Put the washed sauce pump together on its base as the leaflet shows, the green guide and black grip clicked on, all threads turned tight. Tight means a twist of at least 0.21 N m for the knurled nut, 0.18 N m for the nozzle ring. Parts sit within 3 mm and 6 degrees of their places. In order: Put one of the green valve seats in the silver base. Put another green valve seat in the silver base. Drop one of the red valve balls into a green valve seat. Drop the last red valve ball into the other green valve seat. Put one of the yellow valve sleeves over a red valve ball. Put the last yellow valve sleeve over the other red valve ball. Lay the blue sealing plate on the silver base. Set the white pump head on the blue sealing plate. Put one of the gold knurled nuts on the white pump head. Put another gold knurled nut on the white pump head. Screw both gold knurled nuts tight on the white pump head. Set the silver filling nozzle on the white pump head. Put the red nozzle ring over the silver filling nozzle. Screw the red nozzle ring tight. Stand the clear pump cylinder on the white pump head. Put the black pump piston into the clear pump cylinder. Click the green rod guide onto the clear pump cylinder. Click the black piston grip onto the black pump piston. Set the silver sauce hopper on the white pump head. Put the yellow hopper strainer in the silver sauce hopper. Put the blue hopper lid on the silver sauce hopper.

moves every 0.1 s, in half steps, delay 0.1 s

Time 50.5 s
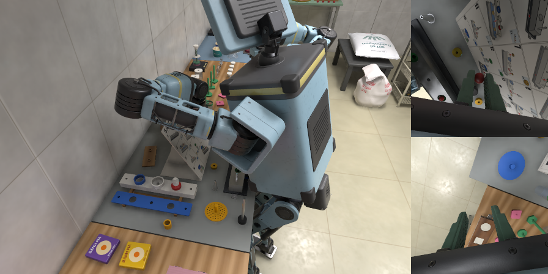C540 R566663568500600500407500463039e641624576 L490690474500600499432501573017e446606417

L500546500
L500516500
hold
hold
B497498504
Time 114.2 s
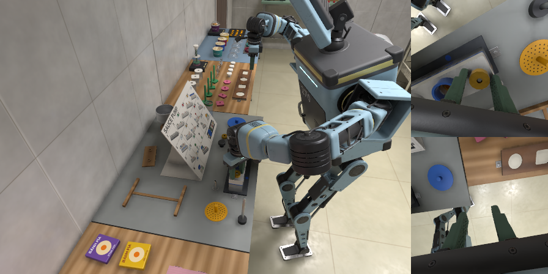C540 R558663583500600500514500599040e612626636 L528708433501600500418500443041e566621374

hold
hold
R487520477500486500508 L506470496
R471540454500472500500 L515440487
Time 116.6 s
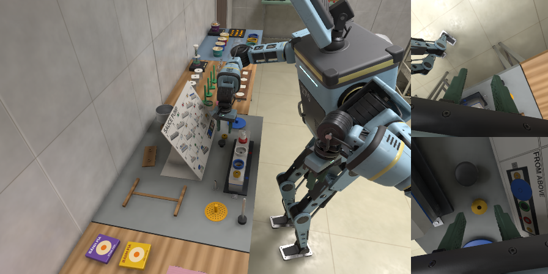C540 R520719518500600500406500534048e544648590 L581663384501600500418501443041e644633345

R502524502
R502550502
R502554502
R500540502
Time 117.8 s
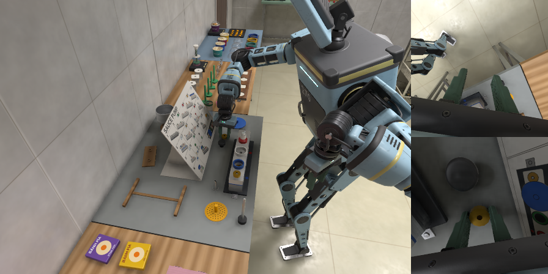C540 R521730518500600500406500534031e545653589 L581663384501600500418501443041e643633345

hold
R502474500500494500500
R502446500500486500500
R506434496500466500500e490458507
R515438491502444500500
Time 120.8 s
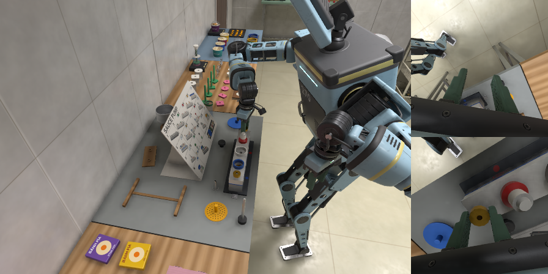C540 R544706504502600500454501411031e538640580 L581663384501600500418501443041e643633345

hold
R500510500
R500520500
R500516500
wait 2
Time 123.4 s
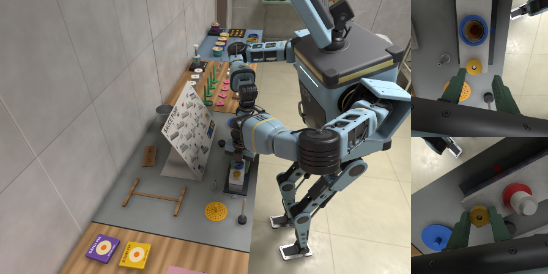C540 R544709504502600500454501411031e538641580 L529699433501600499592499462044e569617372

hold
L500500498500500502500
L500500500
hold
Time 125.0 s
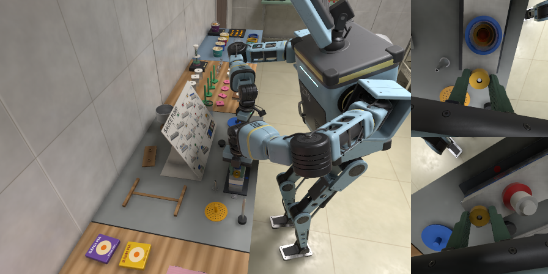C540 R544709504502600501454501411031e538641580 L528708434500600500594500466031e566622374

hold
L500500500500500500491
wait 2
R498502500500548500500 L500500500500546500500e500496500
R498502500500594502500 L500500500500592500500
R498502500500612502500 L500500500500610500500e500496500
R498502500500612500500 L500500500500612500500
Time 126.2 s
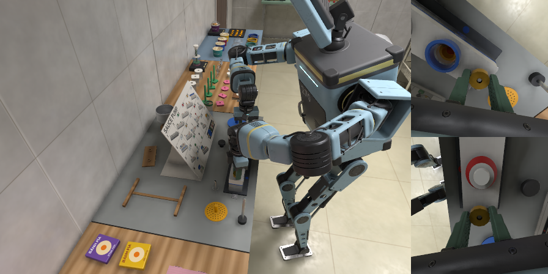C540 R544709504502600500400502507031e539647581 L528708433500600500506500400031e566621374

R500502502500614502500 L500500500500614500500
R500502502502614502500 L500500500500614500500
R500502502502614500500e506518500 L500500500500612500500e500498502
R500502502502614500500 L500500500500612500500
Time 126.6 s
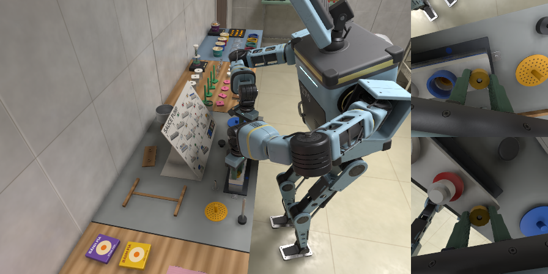C540 R544709504502600500447501585031e541653581 L528708433500600500423500436031e566621374

R500502502502612500500 L500500502500612500500e498496502
R500502502502612500500 L500500502500612500500
R500502502504614500500 L500500502500614500500e500496500
R500502502504612500500 L500498502500614500500
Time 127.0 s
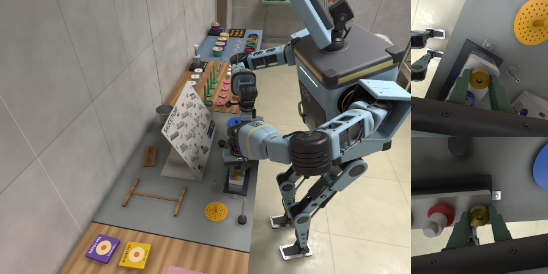C540 R544709504502600499527500596031e543658581 L528708433500600500401500514031e566621374

R500500502502612500500 L500498502500612500500
R500500502502606500500e508520496 L500498502502612500500e500498500
R500500502502566500500 L500498502502612500500
R498500502502524500500 L500498502500614502500e500496500
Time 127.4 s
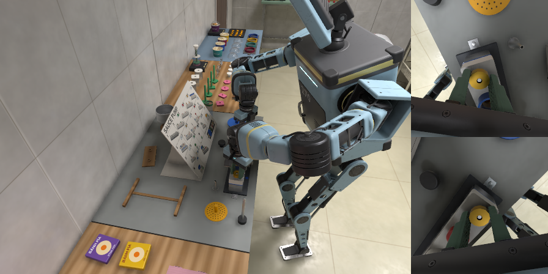C540 R544709504501600499583499555031e545662581 L528708433500600500435501576031e566621374

L500498502500614502500
L500498500502612500500e502498500
L500498500502612500500
L500498500500606500500
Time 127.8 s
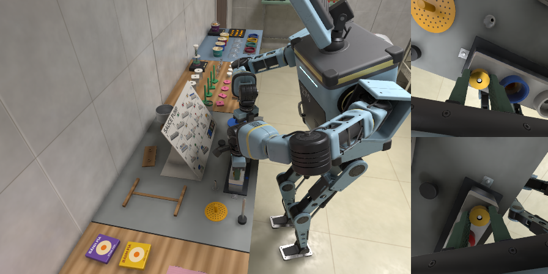C540 R544709504501600500589499546031e545662581 L528708433500600500524500597031e566621374

L500498500500576500500e500496500
R498502502502500500510 L500498500500542500510
R500502502502500500509 L500498500500518500509
L500500500
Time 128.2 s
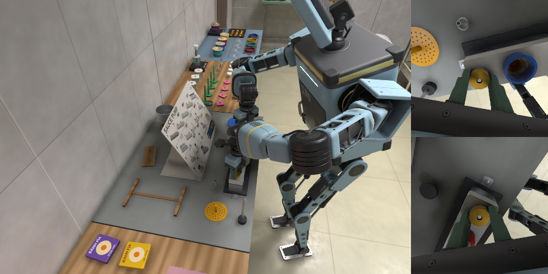C540 R544709504501600500589499546032e545662581 L528708433500600500565500576035e566620374

hold
hold
hold
R500500500500456500500 L500500500500456500500
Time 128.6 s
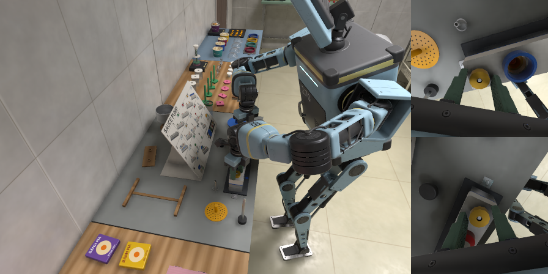C540 R544709504501600501589499546040e545662581 L528708433500600500567500574040e566620374

R500500498498412498500 L500500500500412500500
R500500498498394498500 L502500500500394500500e500498500
R500500500500392500500 L500500500500392500500
R500498502500392500500 L500498500500392500500
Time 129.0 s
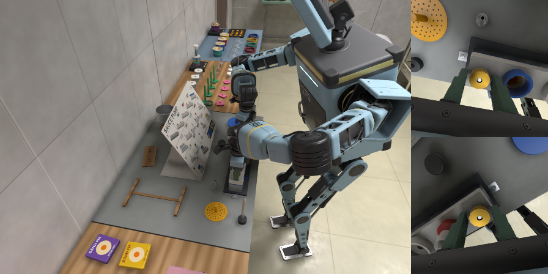C540 R544709504501600501537499593040e543658581 L528708434500600500502500600040e566621374

R500500500498392498500 L500500500500394500500e500498500
R500500500498392498500 L500500500500394500500
R500500500498394500500e490472501 L500500500500392498500
R500500500500394500500 L500500500500392498500e500500500
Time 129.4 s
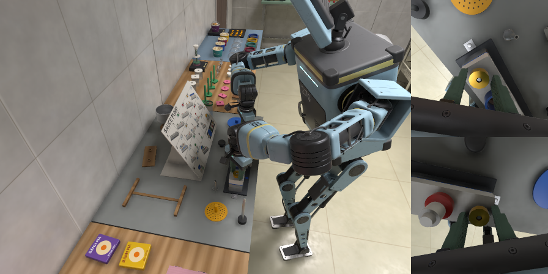C540 R544709504502600500459501591040e541653581 L528708433500600500430500571040e566621374

R500500498500392500500 L500500500500392500500
R500498498498392500500 L500500500500394500500e500498500
R500500500498394498500 L500502500500394500500
R498500500500394498500 L500498500500392500500
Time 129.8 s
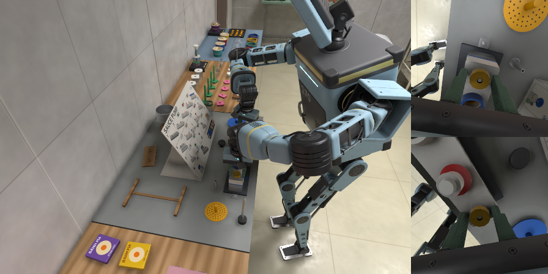C540 R544709504502600500406502535040e540648581 L528708433500600500400500500040e566621374

R500500500500392500500 L500500500500392500500e500498500
R500500500498392500500 L500500500500392500500
R500500500498394498500 L500500500500394500500
R500500500500394500500e494478498 L500500500500394498500e500500500
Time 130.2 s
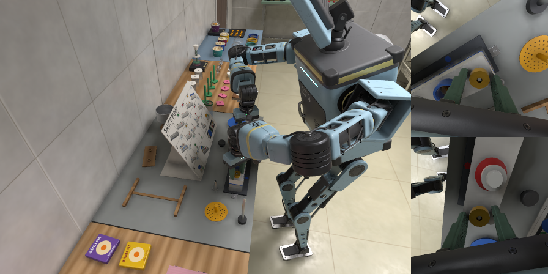C540 R544709504502600500409502458040e539645580 L528708433500600500430500428040e566622374

R500500500500392500500 L500500500500392498500
R500498500498392498500 L500500500500392500500
R502500500500394498500 L500500500500394500500e500500500
R500500500500394500500 L500500500500394500500
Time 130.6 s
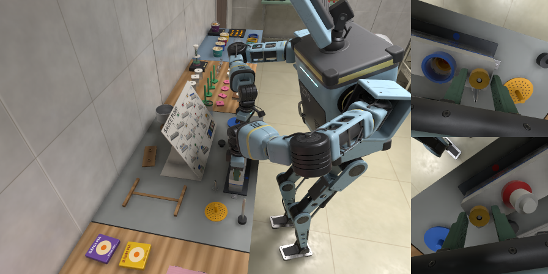C540 R544709504502600500467501406040e538641580 L528708433500600500502500400040e566622374

R500500500498392500500 L500500500500392500500
R500500500498392498500e496478496 L500500500500392500500e500500500
R500500500500392500500 L500500500500392500500
R500500500500392500500 L500500500500394500500
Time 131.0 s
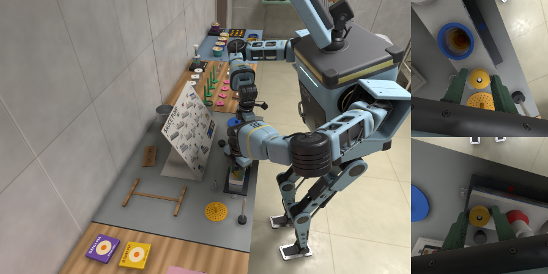C540 R544709504502600500536500407040e537638579 L528708433500600500566500425040e566622374

R500500498500394498500 L500500500500394500500e500500500
R500498498500394498500 L500500500500392500500
R500500500498400500484 L500500502500400500484e500498500
R500502502498430500500 L500502500500432500500
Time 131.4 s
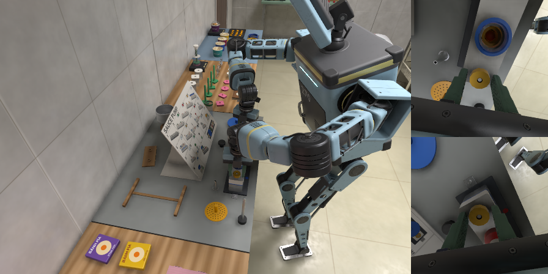C540 R544709504502600500595498467033e536634578 L528708433500600500600500503032e566622374

R500500500500468500500 L500500500500468500500
R500500500500490500500
L500500500500498500500
L500500500500500500490
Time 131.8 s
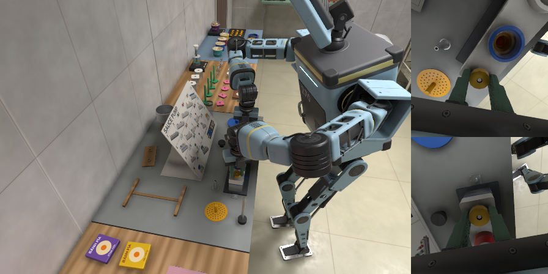C540 R544709504502600500598499482031e536634578 L528708433500600500599500517031e566622374

R500500500500500500490
R500500500500508500500 L500500500500508500500
R500500500500548500500 L500500500500546500500
R500500500502588500500e502508502 L500500500500588500500e500496502
R500500500502608500500 L500500500500608500500
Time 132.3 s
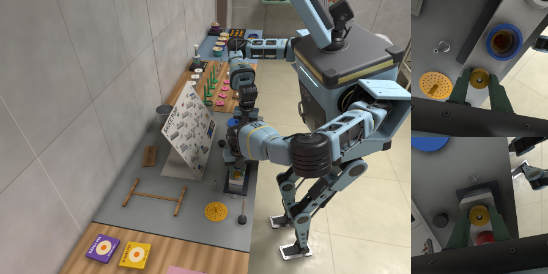C540 R544709504502600500595499468031e537634578 L528708433500600500600500503031e566622373

R500500500502612500500 L500500500500612500500
R500500500502612502500 L500500500500612500500e498494502
R500500500502612502500 L500500500500612500500
R500500500502612502500e500510502 L500500500500612500500
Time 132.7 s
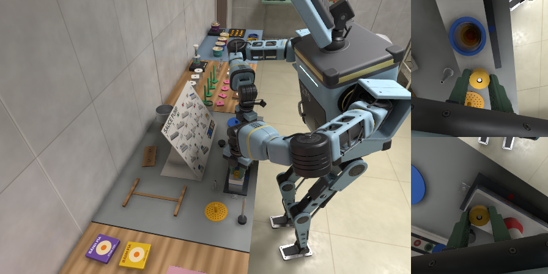C540 R544709504502600500533500405031e538639579 L528708433500600500564499423031e566621374

R502500500502614500500 L500500500500614500500
R502500500502614500500 L500500500502614500500e500498500
R500500500502614500500 L500500500502612500500
R500500500502612500500 L500500500500612500500e500496500
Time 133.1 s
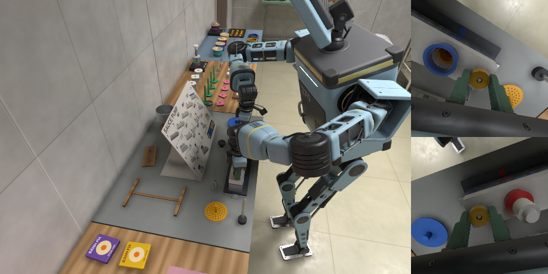C540 R544709504502600500461500408031e538641580 L528708433500600500495500400031e566622374

R500500500502612500500 L500500500500614500500
R500500500502612500500 L500500500502614500500e500496500
R500500500502614500500 L500500500502612500500
R500500498502614500500e504514498 L500500500500612500500
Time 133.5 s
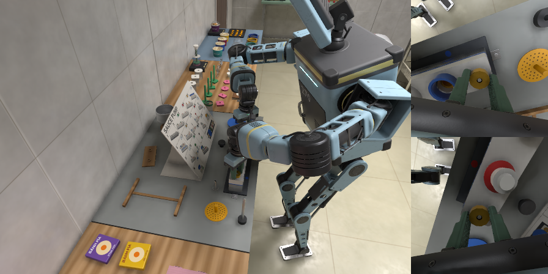C540 R544709504501600500406501467031e539645581 L528708433500600500423500436031e566621374

R500500498502612500500 L500500500500612500500
R500498500502612500500 L500500500500612500500e500498500
R498498500502612500500 L500500500500612500500
R498498500500614500500 L500500500500614500500e500496500
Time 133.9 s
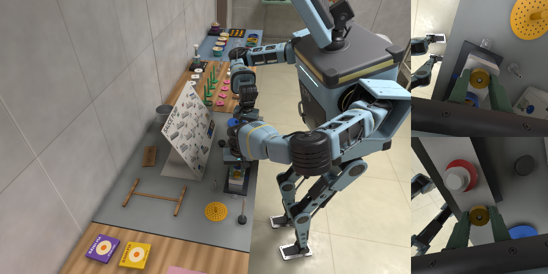C540 R544709504502600500418501557031e541651581 L528708433500600500403500524031e566621374

R498498500500614500500 L500500500500614500500
R498498500502612500500 L500500500500612500500
R498498500502612502500e506516498 L500500500502612500500e500496500
R498498500502614502500 L500500500500614500500
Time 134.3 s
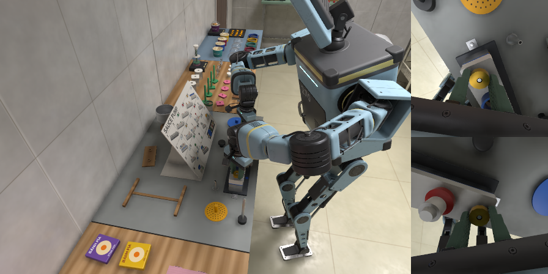C540 R544709504502600500476501597031e542654581 L528708433500600500444500583031e566621374

R498498502502614502500 L500498500500612500500
R498498502502612500500 L500498500502612500500e500500500
R498498502504612500500 L500498500500610500500
R498498502504608500500 L500498500500588500500
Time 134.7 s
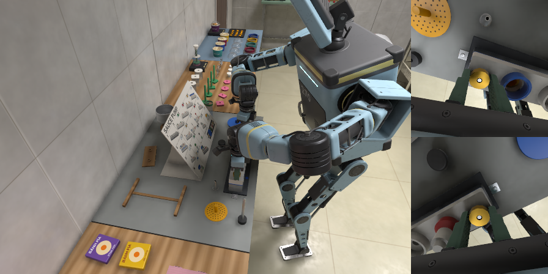C540 R544709504502600499565500576031e544661581 L528708433500600499534500594031e566621374

R498498502502596500510e506514496 L500498500502562500510
R498498504502560500509 L500500500500534500509
R500502502
hold
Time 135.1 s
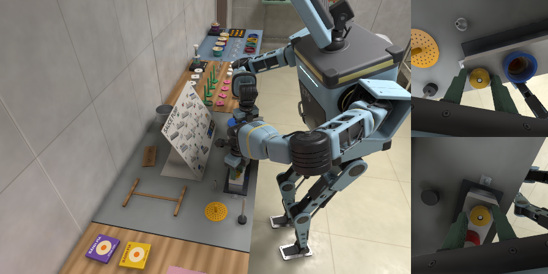C540 R544709504501600500595499531040e545663581 L528708433500600500567500575040e566621374

hold
hold
R500500500500454500500 L500500500500456500500e500496500
R500500500500408500500 L500500500500412500500
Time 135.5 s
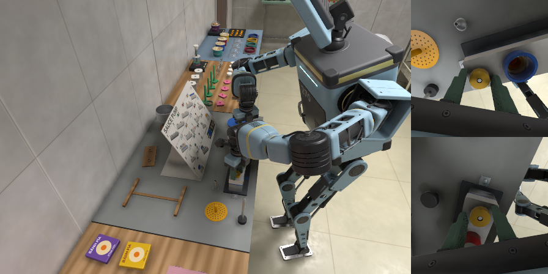C540 R544709504502600500594498534040e545662581 L528708433500600499564500577040e566621374

R500498500500392500500 L500500500500394500500e500498500
R500500500500390498500 L500500500500392500500
R500500500498390498500 L500498502500394500500
R500500500498388500500 L500500500500392500500e500498500
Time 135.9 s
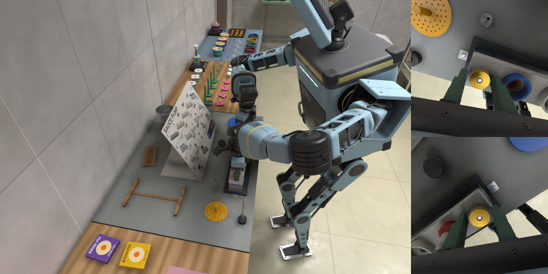C540 R544709504502600501551499586040e543658581 L528708433500600500502500600040e566621374

R500498500498388500500 L500500500500392500500
R500498500500390500500e490472499 L500500500500392500500
R500500500500390500500 L500500500500394500500
R500500498500390498500 L500500500500394500500e500498500
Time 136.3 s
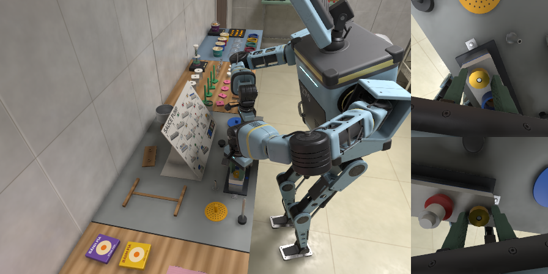C540 R544709504501600500471500596040e542653581 L528708434500600500430500571040e566621374

R500500500500388498500 L500500500500392500500
R500500500498390500500 L500498500500392500500
R500500500498390500500 L500500500500392500500e500500500
R500500500498390498500 L500500500500392498500
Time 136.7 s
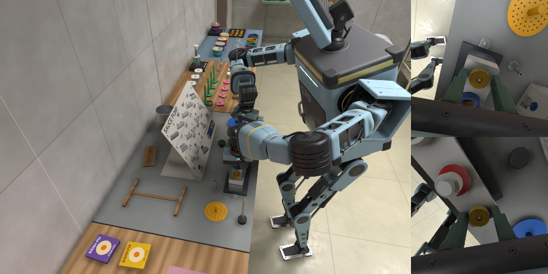C540 R544709504501600501410501544040e540649581 L528708433500600500400500500040e566622374

R500500500500388498500e494474496 L500500500500392498500e500498502
R500500500500388500500 L500500500500392500500
R500498498498390500500 L500500500500394500500
R502500500498390498500 L502502500500394500500e500500500
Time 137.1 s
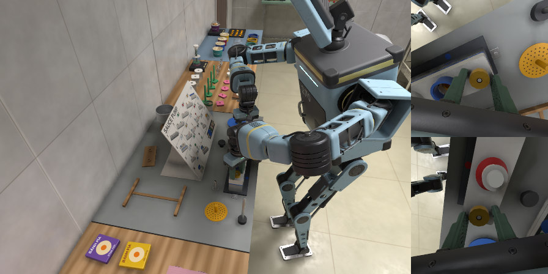C540 R544709504501600501407501464040e539644580 L528708433500600500431500428040e566621374

R500498500500390500500 L500500500500392500500
R500500500500388500500 L500498502500392500500
R500500500500390498500 L500500500500394500500e500500498
R500500500500390498500e494478496 L500500500500392500500
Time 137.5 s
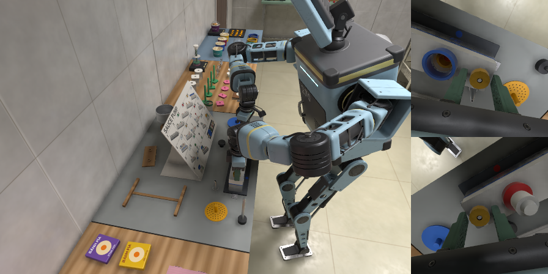C540 R544709504501600500472501404040e538640580 L528708434500600500512500401040e566622374

R500500500498388500500 L500500500500392500500
R500498498498388500500 L498498500500394500500
R500502500500390498500 L500502500500392500500e500500500
R500500500500390498500 L500500500500392500500
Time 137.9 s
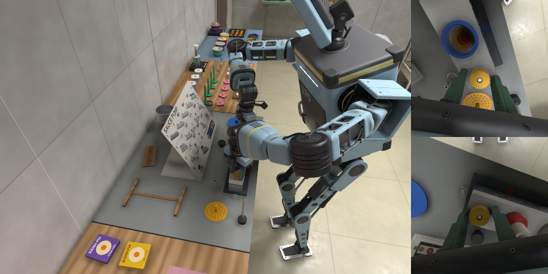C540 R544709504501600500543500409040e537637579 L528708434500600500573500432040e566622374

R500500500500388500500 L500500500500392500500
R500500500498396500484e496482494 L500502500500400500484e502500498
R500500500498430500500 L500500500500432500500
R500500500500468500500 L500498500500468500500
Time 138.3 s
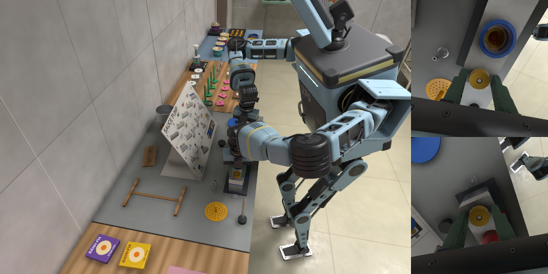C540 R544709504502600500594499467038e536634578 L528709433500600500600500503035e566623374

R500500500500490500500 L500500500500490500500
hold
hold
R500500500500500500490 L500500500500500500490
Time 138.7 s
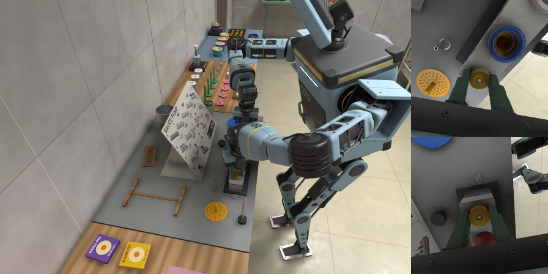C540 R544709504502600500598499482031e536633578 L528709433500600500598500518031e566623374

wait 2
R500500500500548500500 L500500500500546500500
R500500500502594500500 L500500500500594500500e500496500
R500500500502612500500 L500500500500612500500
R500500500500612500500 L500500500500612500500
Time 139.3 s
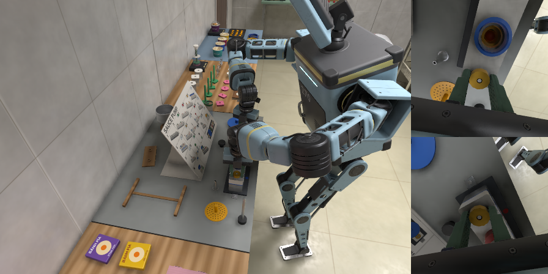C540 R544709504502600500581499442031e537635578 L528709433500600499597500474031e566622374

R500500500502612502500 L500500500502612500500e500496500
R500500500502612502500 L500498500500614500500
R500500500502612502500e502512502 L500498500500614500500
R500500500502612500500 L500498500500612500500
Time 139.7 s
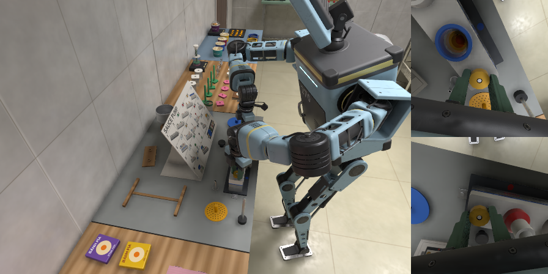C540 R544709504502600500501500400031e538639580 L528709433500600500536500407031e566622374

R500500500502612500500 L500498500500612500500e500496502
R500500500502614500500 L500498500500612500500
R500500500502614500500 L500498500500612500500e500494500
R500500500502614500500 L500498500500614500500
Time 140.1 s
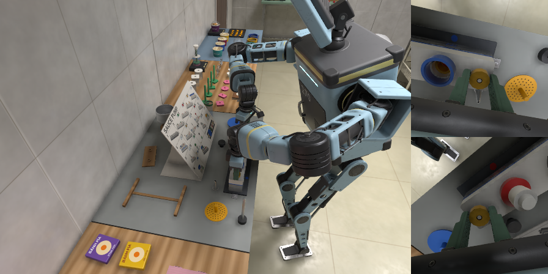C540 R544709504502600499427501432031e539643581 L528709433500600499456500410031e566622374

R500500500502614500500 L500498500500614500500e500496500
R500500500502612500500 L500498500502612500500
R500500500502612500500e502512498 L500498500502614500500e500496500
R500500498502612500500 L500498500500614500500
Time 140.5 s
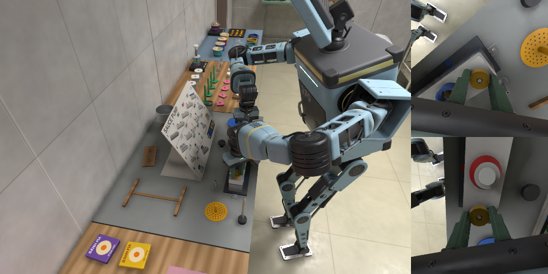C540 R544709504501600500400501508031e540647581 L528709433500600500404500473031e566621374

R500500500502614500500 L500498500500612500500
R498500500502614500500 L500498500500612500500e500496500
R498498500502612500500 L500498500500612500500
R498498500502612500500 L500498500500614500500e500496502
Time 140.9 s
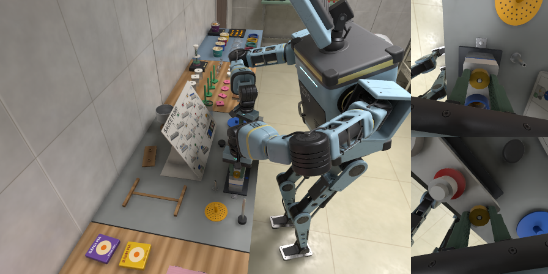C540 R544709504502600500431501572031e541650581 L528709433500600500410500544031e566621374

R498498500502614502500 L500498500500614500500
R498498500502614502500 L500498500500612500500e500496500
R498498500502612502500 L500498500500612500500
R498498502502612502500e506518498 L500498500500614500500e500496500
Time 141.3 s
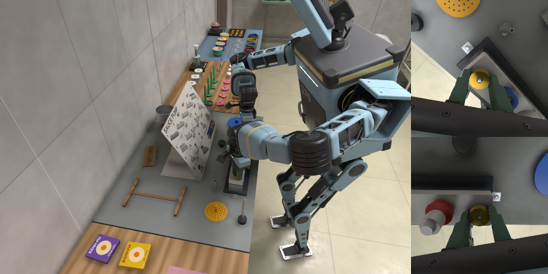C540 R544709504502600500518500598031e543657581 L528709433500600500482500598031e566621374

R498498502502614500500 L500498500500614500500
R498498502504612500500 L500498500500608500500e500496500
R498498502504608500500 L500498500502588500500
R498498502504598500510 L500498500502564500510
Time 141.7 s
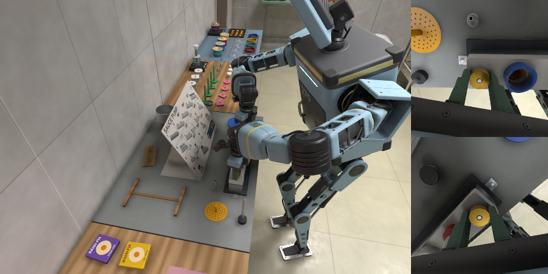C540 R544710504502600499578499562031e544660581 L528709433500600499550500587031e566621374

R498500502502560500509 L500498500500534500509
R500500502502522500500
hold
hold
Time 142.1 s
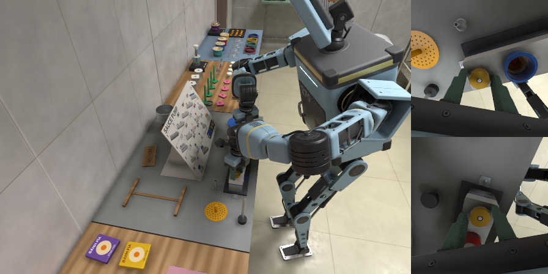C540 R544709504501600500596499529040e546664581 L528708433500600499567501574040e566621374

hold
R500500500500454500500e494482502 L500500500502456500500e500496500
R500500500498408498500 L500500500500412500500
R498500500498390498500 L500500500500394500500
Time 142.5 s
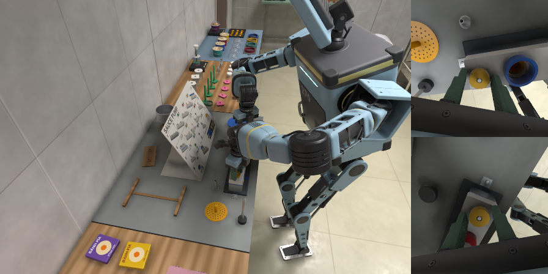C540 R544709504501600500581499559040e544661581 L528708433500600500540500591040e566620374

R500502500500390500500 L500502502500394500500e500502500
R500498500500388500500 L500498500500392500500
R500498498498388500500 L500498500500392500500e500496500
R500500500498390498500 L500502500500392500500
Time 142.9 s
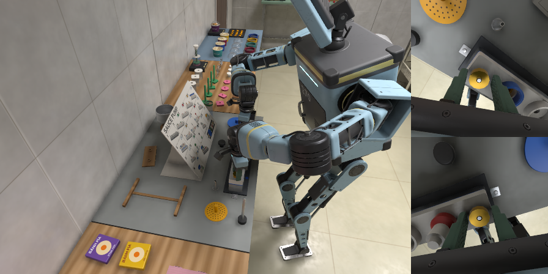C540 R544709504502600501522499598040e543657581 L528709433500600500473500596040e566621374

R500500500500390498500 L498500500500392500500
R500498500500390500500e490472499 L500498500500392500500e500498500
R500500500498390500500 L500500500500392500500
R500500500498388500500 L500498500500392500500
